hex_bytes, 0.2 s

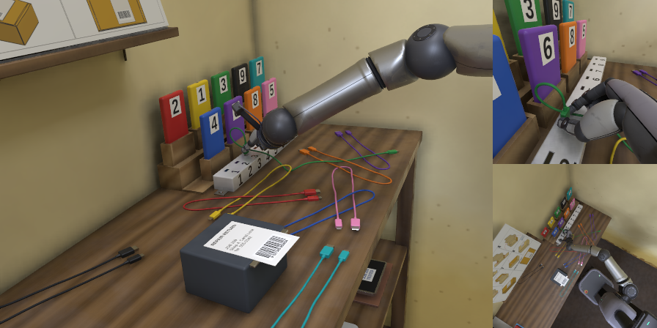R -24 366 995, -63 65 42, 51 -7 86, 2, tips 15 29 104, 14 51 106, 5 38 53, -8 36 47. Base. Camera 419, -3 38 93, 100 8 0

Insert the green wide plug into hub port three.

80380480B855758841FFF800800800800800800800800800800800800800800800
